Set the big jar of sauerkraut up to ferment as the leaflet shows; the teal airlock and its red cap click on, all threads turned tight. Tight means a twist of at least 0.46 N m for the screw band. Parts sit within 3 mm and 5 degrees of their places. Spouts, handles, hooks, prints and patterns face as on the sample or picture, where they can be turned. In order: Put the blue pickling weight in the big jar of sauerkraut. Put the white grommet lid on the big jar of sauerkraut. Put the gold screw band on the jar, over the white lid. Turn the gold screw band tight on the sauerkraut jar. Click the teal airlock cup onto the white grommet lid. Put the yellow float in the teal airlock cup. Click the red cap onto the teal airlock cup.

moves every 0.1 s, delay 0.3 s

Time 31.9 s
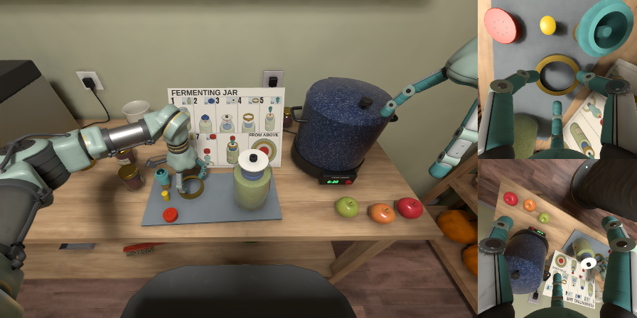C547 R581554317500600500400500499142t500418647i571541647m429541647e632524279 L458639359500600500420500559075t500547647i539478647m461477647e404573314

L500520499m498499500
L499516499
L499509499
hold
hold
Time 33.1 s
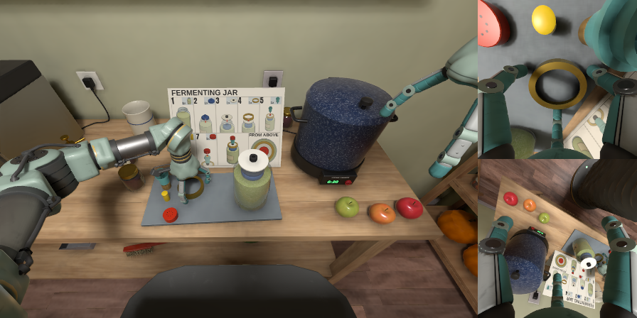C547 R581554317500600500400500499142t500418647i571541647m429541647e632524279 L459649359500600500420500559100t500558647i551471647m450471647e406579313

Lt500499500i496503500m505502500
Lt500498500i496503500m505502500
Lt500497500i500501500m501500500
Lt500501500i499500500m501500500
Lt500496500i493503500m507504500
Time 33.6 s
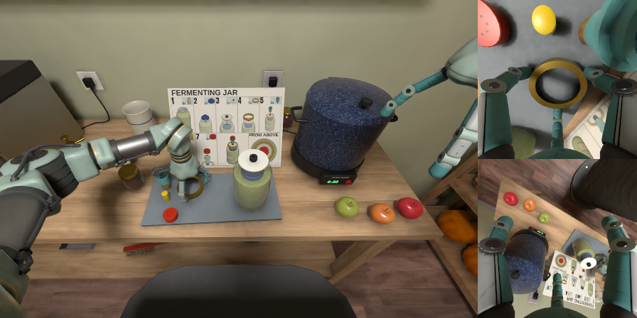C547 R581554317500600500400500499142t500418647i571541647m429541647e632524279 L459649359500600500420500559090t500554647i546474647m455474647e406579313

Lt500492500i487507499m513507499
Lt500488499i484509498m516509498
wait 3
L500491499500497500500
L500482499500493500500
L501467499500487500500
L502455498500483500500
L506442497500480500500
L510434497500479500500
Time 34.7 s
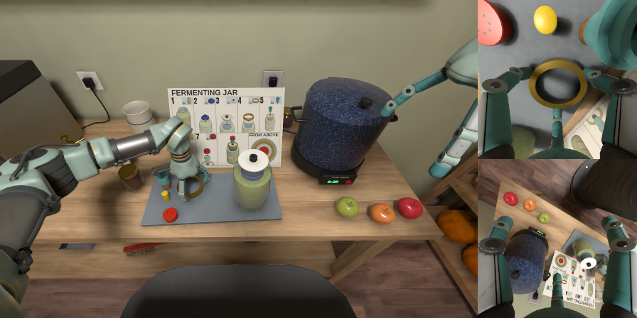C547 R581554317500600500400500499142t500418647i571541647m429541647e632524279 L459647359500600500418500558086t500552647i545475647m457475647e406578313

L516430495500478500500
L522430494500478500500
L529433493500477500500
L535436492500477500500
L543441491500478499500
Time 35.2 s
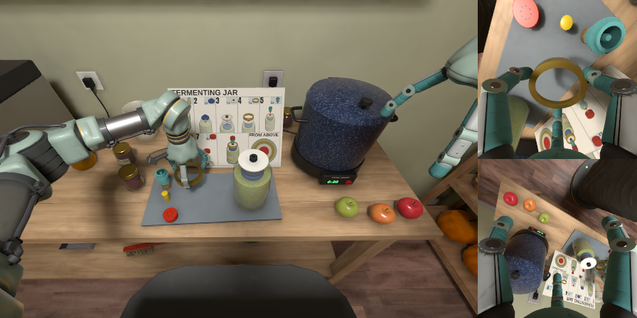C547 R581554317500600500400500499142t500418647i571541647m429541647e633524279 L461627358500600500407500536086t500552647i545475647m457475647e405568315

L549446489500478499500
L555454488500478500500
L560461487500478500500
L564469487500478500500
L566477486500478499500
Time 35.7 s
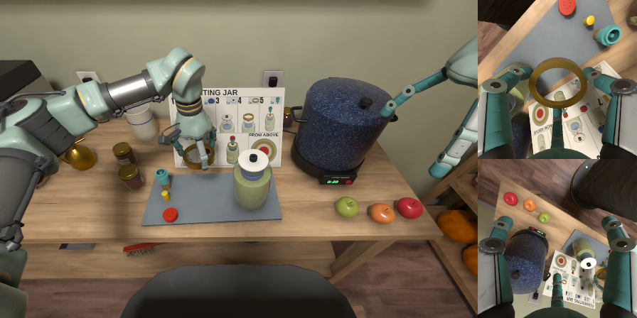C547 R581554317500600500400500499142t500418647i571541647m429541647e632524279 L475604356500600500400500507086t500552647i544475647m457475647e415555321

L563486487500477499500
L557495488500478500500
L545504490500480500500
L531510492500483500500
L517512495500488499500
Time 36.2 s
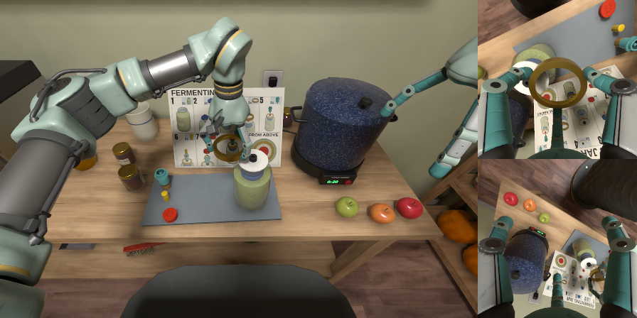C547 R581554317500600500400500499142t500418647i571541647m429541647e632524279 L498592352500600500402500478086t500552647i544475647m457475647e435549326

L507510497
L502506498501497499500
Le503506500
hold
hold
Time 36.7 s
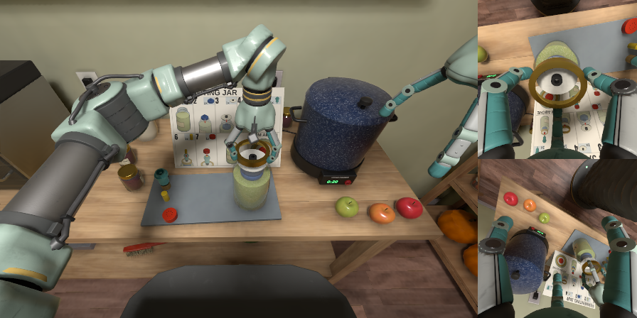C547 R580554317500600500400500499142t500418647i571541647m429541647e632524279 L511595350500600500409500458086t500552647i544475647m457475647e446553327

L499499499500500500500
hold
hold
hold
hold
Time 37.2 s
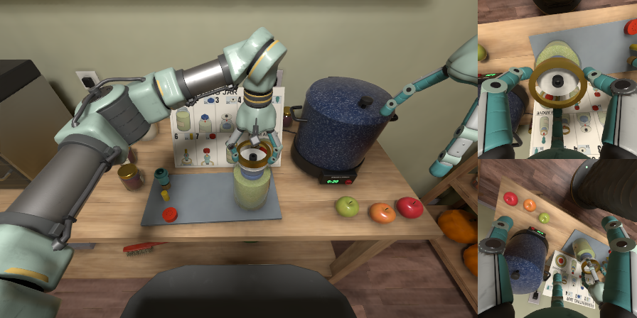C547 R581553317500600500400500499142t500418647i571541647m429541647e632524279 L511596350500600500410500457086t500552647i544475647m457475647e447554327

hold
L499502499
L499507499
L499512499
L499515499
L499514499m516507498
L499511499
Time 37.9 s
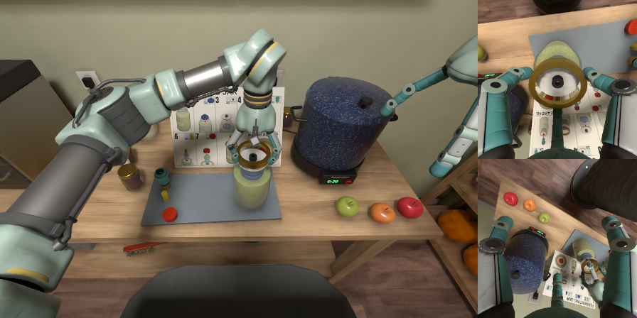C547 R581553317500600500400500499142t500418647i571541647m429541647e632524279 L511597350500600500410500457086t500552647i544475647m457475647e447554327

hold
L499503499
hold
hold
L499500498500514500500t500491499i486507498m513507498
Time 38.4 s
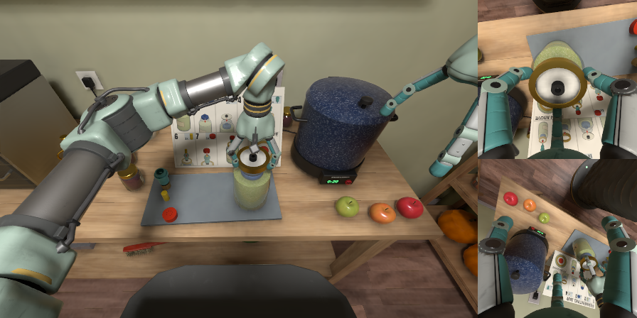C547 R581553317500600500400500499142t500418647i571541647m429541647e632524279 L511602350500600500410500457086t500552647i545475647m457475647e446558327

L499500498500529500500t500493499i488506498m512506498
L499500498500549500500t500493500i489506499
L500500498500563500500t500493500i490505499m511504499
L500500498500572500500t500494500e499486500
L499500497500577500500i491505499m510504499
L499500497500579500500
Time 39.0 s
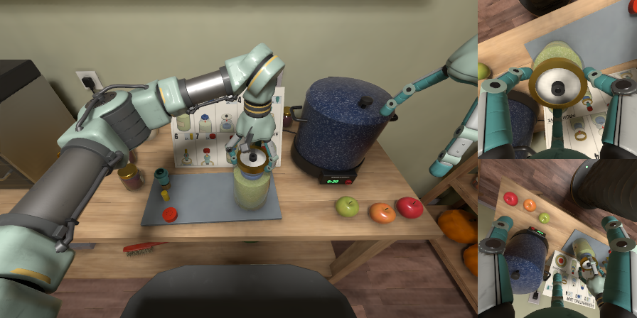C547 R581553317500600500400500499142t500418647i571541647m429541647e632524279 L512602350500600500401500486087t500553646i544474646m456475646e446556327

L499500497500580500500
L499500497500580500500t500494500
L499500497500580500500
L499500497500580500500m509503499
L498500498500580500500i491504500e500488499
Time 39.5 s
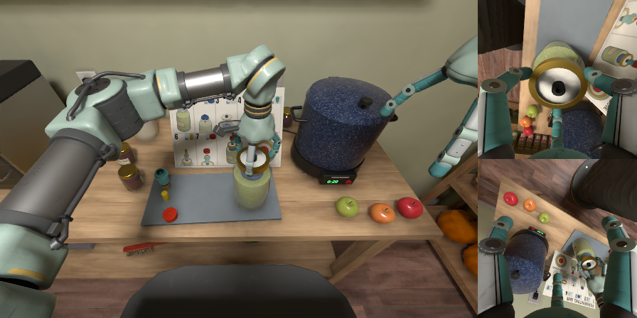C547 R581554317500600500400500499142t500418647i571541647m429541647e632524279 L512602350500600500434500575087t500553647i545475646m456475646e445550327

L498500498500580500500
L498501498500579500500
L498501498500579500500
L498501498500580500500
L498500498500580500500
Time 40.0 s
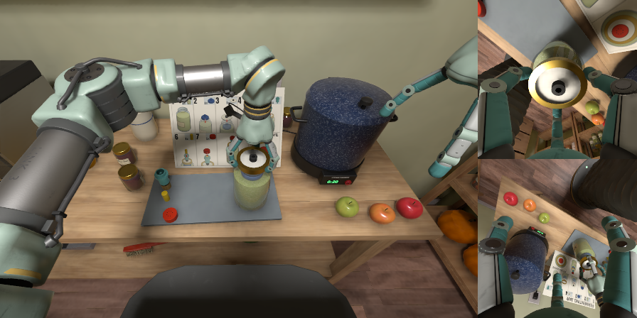C547 R581554317500600500400500499142t500418647i571541647m429541647e632524279 L512603349500600500531500595087t500553647i545475647m457475646e445544327

L498500499500580500500
L498501499500580500500
L498501499500580500500e503494499
L498501499500580500500
L498501499500580500500
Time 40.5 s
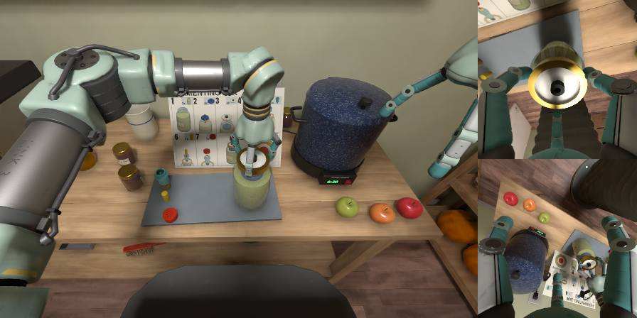C547 R581554317500600500400500499142t500418647i571541647m429541647e632524279 L511603349500600500598500522087t500553647i546474647m457475646e445539326

L499501500500580501500
L499501500500580501500
L499501500500580501500
L499501499500578500500
L499501499500570500500
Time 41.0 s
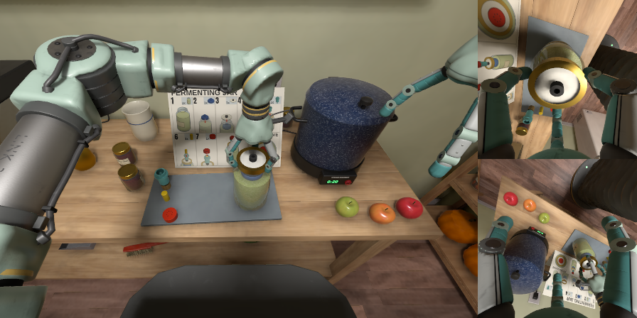C547 R581554317500600500400500499142t500418647i571541647m429541647e632524279 L511603350500600500568500427087t500552647i545474647m457474646e445535325

L500501499500559500500
L499500499500540500500
L499500499500523500500
hold
hold
